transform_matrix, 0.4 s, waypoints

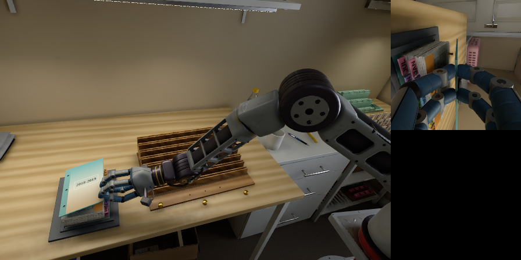R 1095 -245 902, 96 6 -27, 26 6 96, 0, tips 19 -5 146, 18 7 145, -18 6 145, -18 -6 145. Base. Camera 950 209 1458, -19 -79 -58, -98 16 10
matrix: -0.071 0.264 0.962 1.095 0.997 0.057 0.057 -0.245 -0.040 0.963 -0.267 0.902; gripper: 0.000; thumb: 0.019 -0.005 0.146; index: 0.018 0.007 0.145; middle: -0.018 0.006 0.145; ring: -0.018 -0.006 0.145
base: 0.000 0.000 0.000

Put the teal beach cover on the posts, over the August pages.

matrix: -0.063 0.258 0.964 1.094 0.997 0.063 0.049 -0.245 -0.048 0.964 -0.261 0.889; thumb: 0.019 0.024 0.125; index: 0.018 -0.032 0.115; middle: -0.018 -0.032 0.116; ring: -0.018 0.032 0.116
